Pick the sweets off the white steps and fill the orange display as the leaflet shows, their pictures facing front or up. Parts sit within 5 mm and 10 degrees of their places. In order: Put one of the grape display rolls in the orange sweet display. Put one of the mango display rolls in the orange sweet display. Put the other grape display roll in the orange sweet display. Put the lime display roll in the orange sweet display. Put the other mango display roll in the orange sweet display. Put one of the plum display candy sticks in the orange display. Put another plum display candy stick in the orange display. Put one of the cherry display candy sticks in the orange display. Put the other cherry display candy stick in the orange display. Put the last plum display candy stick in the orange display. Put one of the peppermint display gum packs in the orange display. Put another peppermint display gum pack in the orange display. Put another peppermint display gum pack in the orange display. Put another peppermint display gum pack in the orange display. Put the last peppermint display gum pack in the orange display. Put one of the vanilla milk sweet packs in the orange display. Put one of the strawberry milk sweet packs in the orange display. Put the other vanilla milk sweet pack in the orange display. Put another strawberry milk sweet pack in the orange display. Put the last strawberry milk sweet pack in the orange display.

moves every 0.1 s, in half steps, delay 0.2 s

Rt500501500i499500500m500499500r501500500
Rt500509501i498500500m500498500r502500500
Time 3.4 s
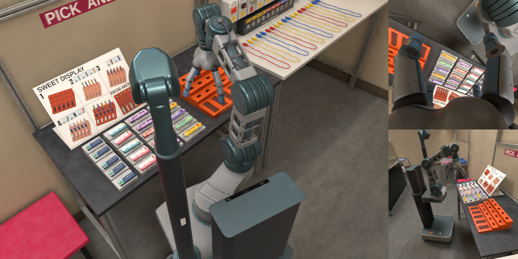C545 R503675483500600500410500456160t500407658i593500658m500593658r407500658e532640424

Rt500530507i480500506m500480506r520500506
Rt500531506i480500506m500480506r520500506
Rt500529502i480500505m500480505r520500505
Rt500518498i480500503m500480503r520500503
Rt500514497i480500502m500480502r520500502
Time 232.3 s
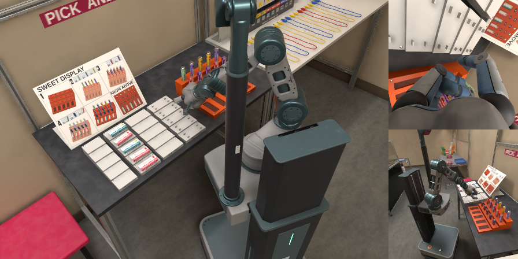C545 R475729526460573555484435575000t500523627i528500657m500482594r474500658e551634477

R426494464476530501500e424506517
R426494464476530501500e425510511
R423494465476530501500
R425494466476532501500
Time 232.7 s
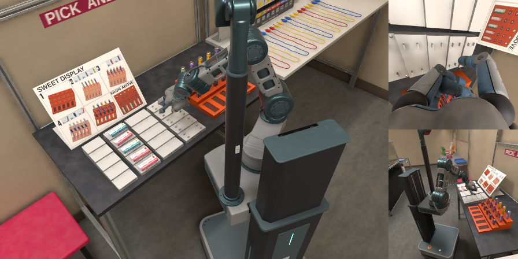C545 R460728518471582549502449586000t500523627i528500657m500482594r474500658e536635481

R425494468476532501500
R424494470475530503500
R425494472475530503500
R424494474475530503500
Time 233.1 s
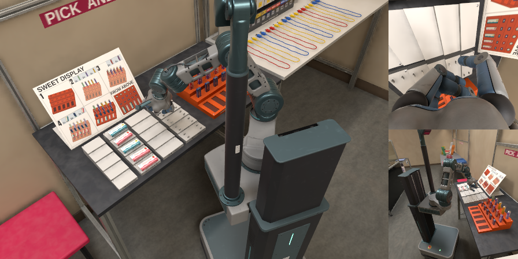C545 R445727510481590539523465591000t500523627i528500657m500482594r474500658e520639482

R421494477476530501500
R422494480476530501500
R421496482475530503500
R421496483475530503500
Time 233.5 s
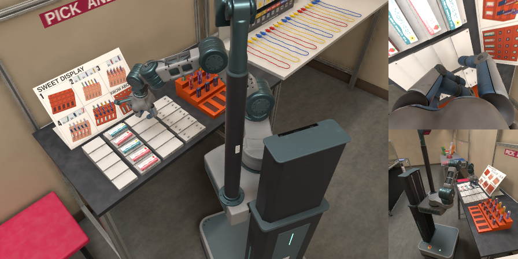C545 R429726504488596526543482588000t500523627i528500657m500482594r474500658e505645484

R422496486475530503500
R428502486477526504500
R441508492481524503500e454550523
R465516495487516501500
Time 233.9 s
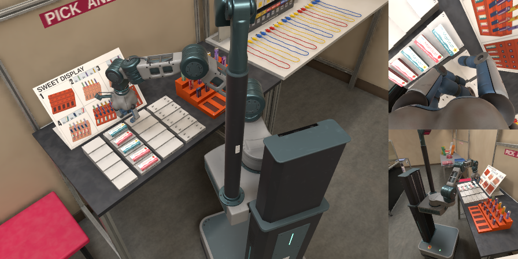C545 R413725500491599511562497578000t500523627i528500657m500482594r474500658e489653487

R486524499493508501500
R497520501
R502510501
hold
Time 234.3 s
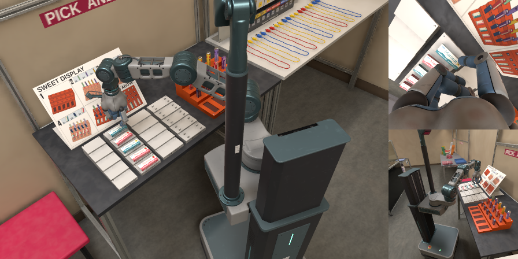C545 R404728498491600503571504570000t500523627i528500658m500482594r474500658e482660490

hold
R500500500
hold
hold
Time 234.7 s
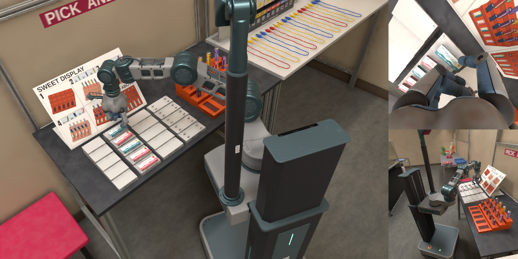C545 R404730499491600502571505570000t500523627i528500657m500482594r474500658e482661490

R500520500
R497538501497500501500
R497544501
R499536502
R501522498
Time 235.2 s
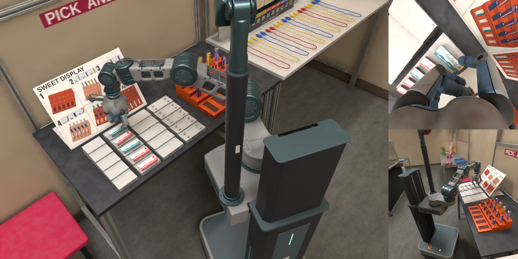C545 R404734498491600502571505570000t500523627i528500657m500482594r474500658e482662491

hold
hold
hold
Ri492500501r508500500
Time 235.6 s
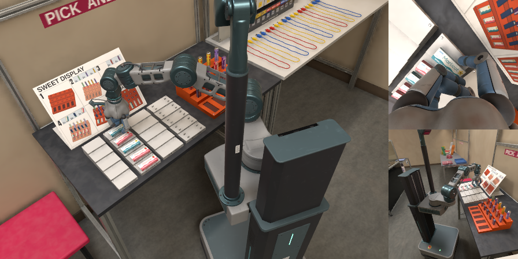C545 R404739498490600501571506570000t500523627i528500657m500482594r474500658e481664491

hold
Ri491500500
Ri490500498r508500498
Ri487500496r512500496
Ri486500495r515500495
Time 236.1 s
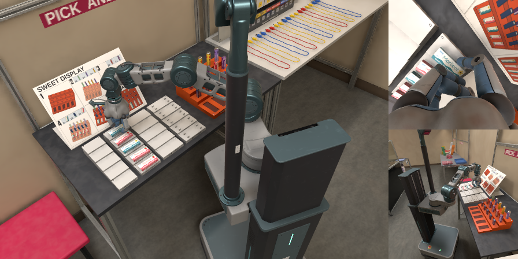C545 R404738498490599501571506570000t500523627i524500659m500482594r478500659e482664491

Ri484500494r516500494
Ri482500492r518500492
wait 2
R499486502
R499468502
R500452500
R502450501
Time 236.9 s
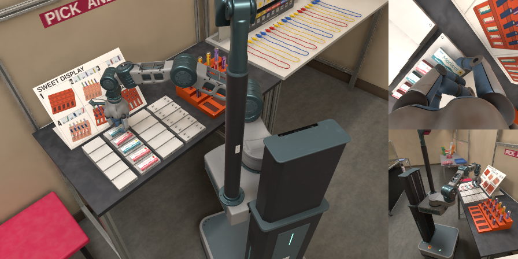C545 R404738499490600501571506570000t500523627i522500660m500482594r478500660e482663491

R500468500
hold
hold
hold
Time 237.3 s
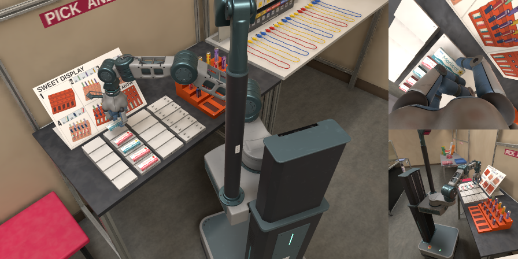C545 R404729499490599501571506570000t500523627i522500660m500482594r478500660e482660491

R502498501
R510498502501496498500
R527494502501490498500
R550494505503484499500e546484503
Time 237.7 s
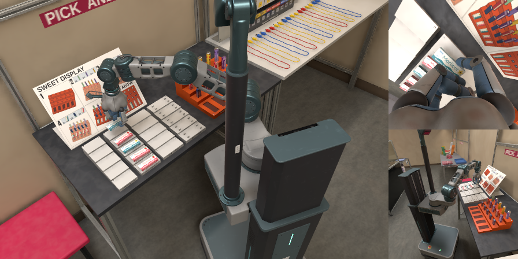C545 R404729499490600501571506570000t500523627i522500660m500482594r478500660e482660491

R576498509503476499500e569478506
R595504514501470496500
R605504518501466496500
R608502520501466496500
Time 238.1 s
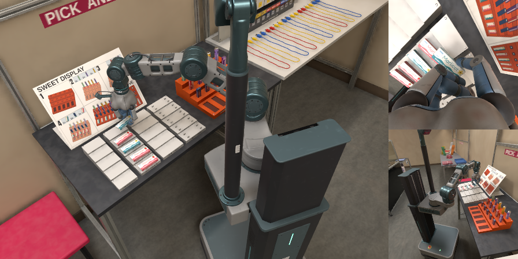C545 R416728500491600502561504579000t500523627i522500660m500482594r478500660e491657492

R610504520501466496500
R608504526501466496500
R607504530502464494500
R608504532504464495500
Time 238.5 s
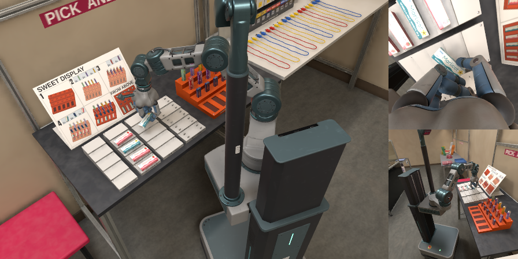C545 R438729504492600502540501592000t500523627i522500660m500482594r478500660e510649493

R604506535503464497500
R603506539501466496500e577482496
R603506543502466494500
R603504545502466494500
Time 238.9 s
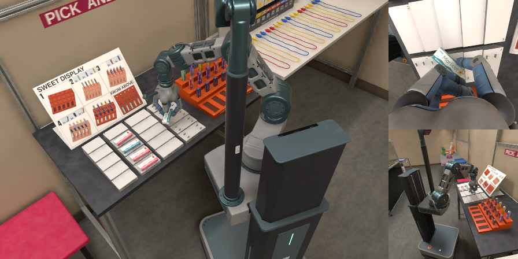C545 R460731511493600503515498599000t500523627i522500660m500482594r478500660e528642492

R599506548501464496500
R598506552503464497500
R597506554504466495500
R596504556504466495500
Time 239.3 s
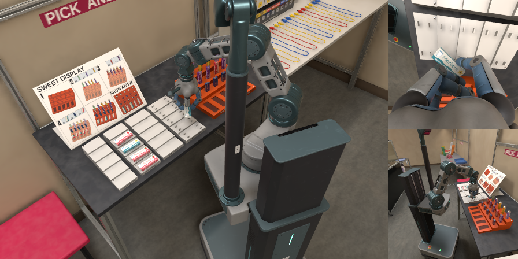C545 R481732521495600503489497599000t500523627i522500660m500482594r478500660e543638491

R593506559502464494500
R591506564501464496500
R587506569503466497500
R580506575504466495500
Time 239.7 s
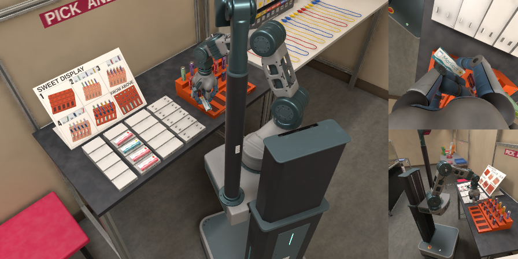C545 R501733533497600504464495593000t500523627i522500660m500482594r478500660e554636491

R575506582504464495500e519516523
R567508581503466497500
R557512572503470497500
R539518552503478497500
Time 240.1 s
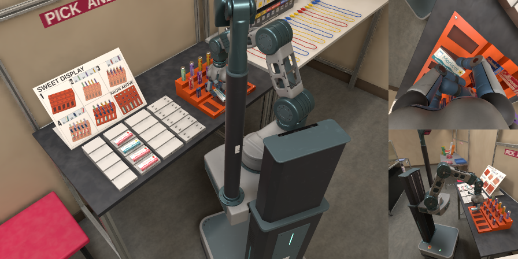C545 R517734549498600505442494581000t500523627i522500660m500482594r478500660e560637495

R519526527
R507522509
R502514501
R497506501
